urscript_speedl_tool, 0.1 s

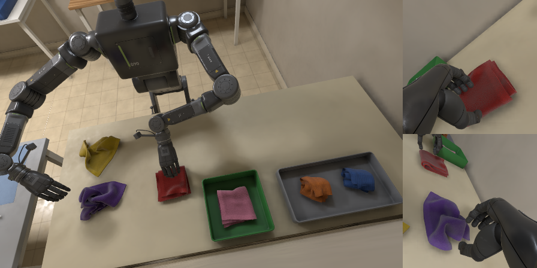R -665 783 213, 23 97 -11, 87 -26 -41, 39, tips 15 20 124, 21 74 125, 4 74 125, -12 75 121, -28 77 109. L -230 844 307, 4 99 -17, -18 17 97, 47, tips 15 -16 124, 21 -78 125, 4 -78 125, -12 -78 122, -27 -80 109. Base. Camera 910, -9 87 49, 99 10 0

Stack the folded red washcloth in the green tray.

speedl(in_tool([0.000, 0.000, 0.000, 0.00, 0.00, 0.00]), a=5) # right
rq_move(151) # right
set_thumb([0.000, 0.000, 0.000]) # right
set_index([0.000, 0.000, 0.000]) # right
set_middle([0.000, 0.000, 0.000]) # right
set_ring([0.000, 0.000, 0.000]) # right
set_little([0.000, 0.000, 0.000]) # right
speedl(in_tool([-0.001, 0.013, 0.056, 0.00, 0.00, 0.00]), a=5) # left
rq_move(131) # left
set_thumb([0.000, 0.000, 0.000]) # left
set_index([0.000, 0.000, 0.000]) # left
set_middle([0.000, 0.000, 0.000]) # left
set_ring([0.000, 0.000, 0.000]) # left
set_little([0.000, 0.000, 0.000]) # left
set_base([0.000, 0.000, 0.00])
